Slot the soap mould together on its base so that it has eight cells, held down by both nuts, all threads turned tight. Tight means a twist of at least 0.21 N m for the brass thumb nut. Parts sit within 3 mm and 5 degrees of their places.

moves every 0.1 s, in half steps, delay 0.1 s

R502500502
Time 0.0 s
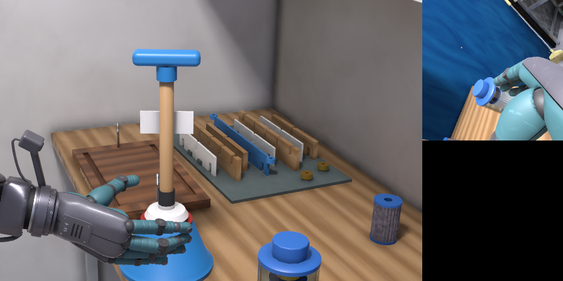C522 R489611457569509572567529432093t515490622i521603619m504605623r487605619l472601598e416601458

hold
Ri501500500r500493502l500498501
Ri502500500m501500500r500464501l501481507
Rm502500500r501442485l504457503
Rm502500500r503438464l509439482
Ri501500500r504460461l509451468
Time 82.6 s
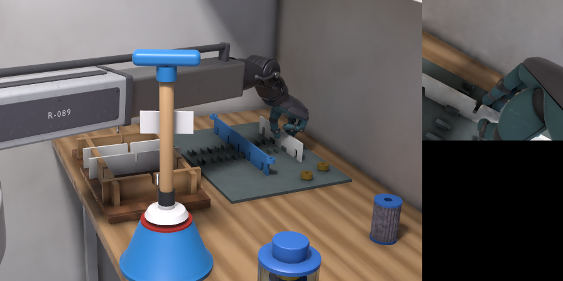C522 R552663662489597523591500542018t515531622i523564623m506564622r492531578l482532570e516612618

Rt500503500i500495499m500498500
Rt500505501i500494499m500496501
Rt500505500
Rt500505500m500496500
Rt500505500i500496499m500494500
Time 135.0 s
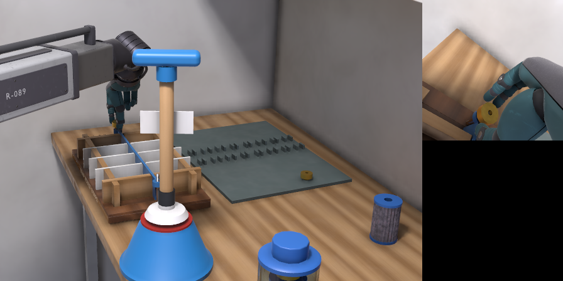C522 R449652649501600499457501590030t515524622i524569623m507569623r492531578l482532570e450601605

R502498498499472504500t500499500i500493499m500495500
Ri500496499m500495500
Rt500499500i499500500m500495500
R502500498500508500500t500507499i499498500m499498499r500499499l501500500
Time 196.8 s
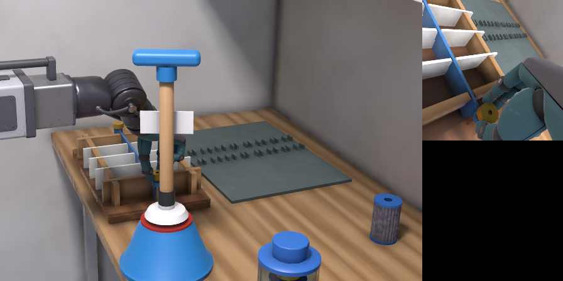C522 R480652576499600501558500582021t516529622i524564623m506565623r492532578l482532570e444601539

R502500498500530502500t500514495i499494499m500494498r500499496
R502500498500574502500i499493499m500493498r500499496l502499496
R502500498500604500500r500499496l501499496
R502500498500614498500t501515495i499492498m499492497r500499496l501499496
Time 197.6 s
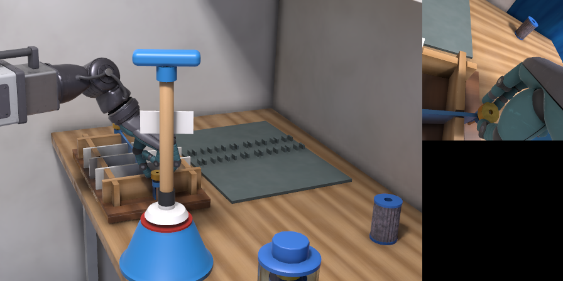C522 R479653576500600502595500470019t515530622i524563622m507565622r492529569l484530560e432602563

R502498498500616500500i498491498m499491497r500499496l500501498
R502496498500614500500i499492498m499492497
R502496498498586500500t501509497i499496499m500496498r500500499l500501500
R503498496t500499500i500499500m501500500r500501502l500500501
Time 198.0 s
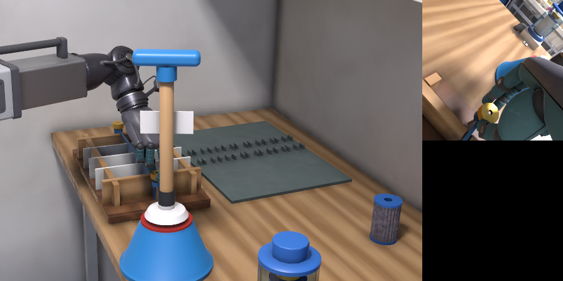C522 R480653576502600501554500416019t515530622i524563623m506565623r492528566l483531558e440602578

R503498496500480502500i500501500m501500500
R503498496500430502500t501500500i500501500m500501500
R500498498500418502500t501500500i500502500
R500500498500436500500i500502500m500502500l501499500
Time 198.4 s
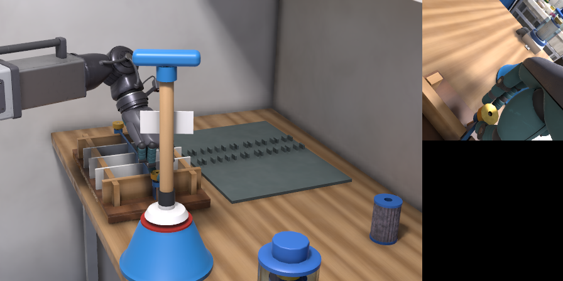C522 R480652576501600500575499434024t516526622i524564623m507566622r492529568l483530558e437601574

R502500498502454500500t499498499i500504500m500503500
R502502498502458500500t498498499i500503500
R502500498500460500500i500502500l500500501
R500500498500462500500t499499500i500501500m500501500r500500502l500500503
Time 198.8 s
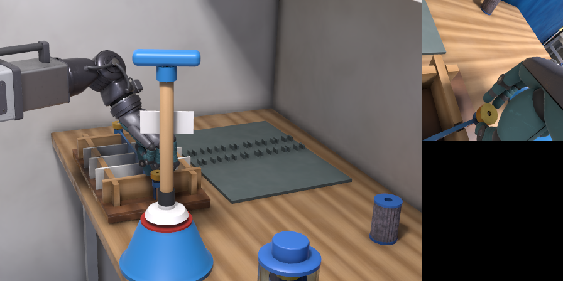C522 R480652576501600501590500457029t515525622i524568623m507569623r492529568l484530558e434601568

R502500498500462500500i500502500m500501500r499500504l499502506
R502502498502462500500r499501507l499501506
R502500500502462500500i500502500m499501500r499502506
R500500498500462500500l499501507
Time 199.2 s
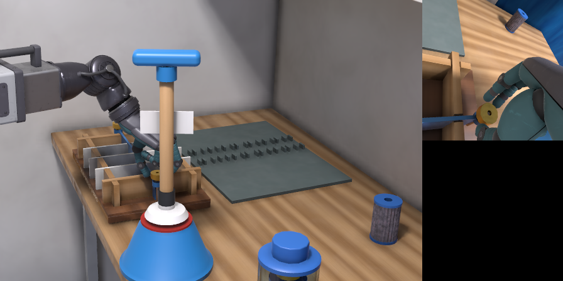C522 R480652576501600501599500486031t514524622i524570623m507570623r492530575l483531565e432601559

R500500498500462500500t501501500r500501503
R502500498500462500500l500502505
R502500498500444502500l500501502
R500502498500414502500i500501500
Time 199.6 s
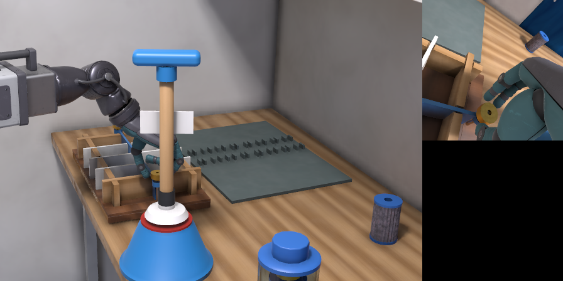C522 R480652576500600501599500511031t515525622i524570623m506570623r492531578l482532570e432601554

R500502498502392502500t500503500i500498500m500497500
R502500498502386500500t500505500i500497500m500496500
R504498499502414500500m500496500
R504498499502456500500t500504500i500497500m500496500
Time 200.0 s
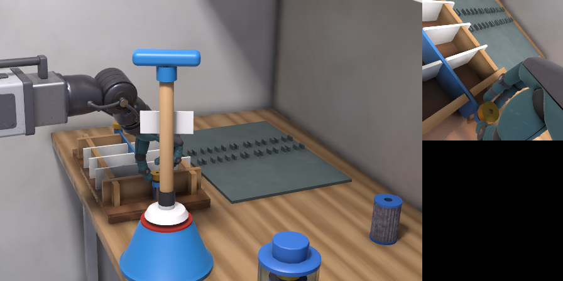C522 R480652576500600500562500578025t515528622i524568623m506567623r492531578l482532570e443601540

Rt500499500i500496500m500496500
Rm500496500
Ri500496500m501500500
R500502498500528502500t500506499i499499500m500499499r500500499
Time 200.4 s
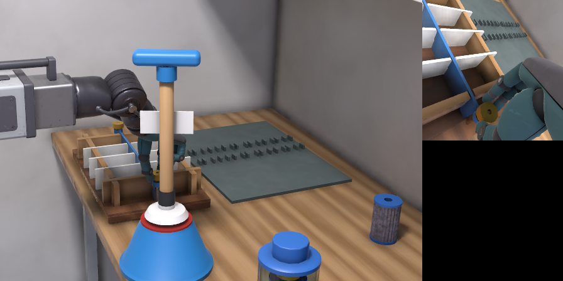C522 R480652576499600501558500581023t515527622i524565623m506564623r492531578l482532570e444601539

R500502498500574502500t501511497i499497499m500496498r500499496l501500497
R500500498500604500500t501513497i499495499m500494498l502499496
R500498500500614498500t502513496i499493498m500493497r500499496
R502498500501618496500t502514496i499492498m500492497r500499496l502499496
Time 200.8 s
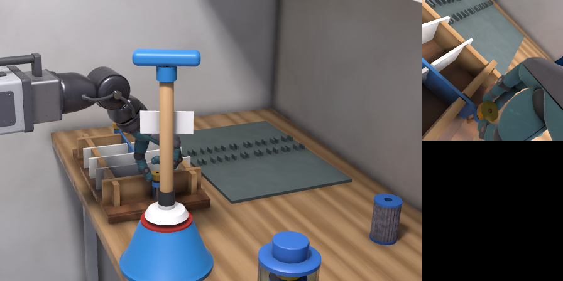C522 R479653575498600501591501541020t514530622i524566623m506564623r492530575l483531567e437601545

R504498501501618496500t503516495i498491498m499491497r500499496l501499496
R504496501500616498500t503518494i498491498m499490497r500499496l501499496
R504496501498616498500r500499496l501499496
R504496501498616500500m500492496r500499496
